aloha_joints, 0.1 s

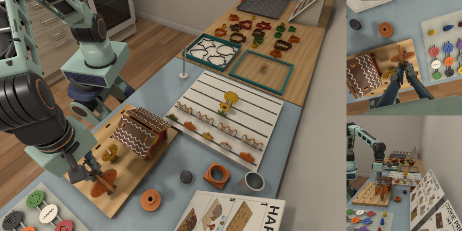R joints 81 37 25 78 -16 68 -32, 272 -515 151, 0 0 -100, -38 -93 0, 7. Torso joints 335. Base. Camera 512 -628 609, -12 60 -79, 98 21 0
[1.406, 0.642, 0.433, 1.365, -0.275, 1.193, -0.561, 0.05, 0.335, 0.000, 0.000, 0.000]

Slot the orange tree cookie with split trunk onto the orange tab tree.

[1.404, 0.653, 0.426, 1.385, -0.278, 1.161, -0.557, 0.05, 0.335, 0.000, 0.000, 0.000]
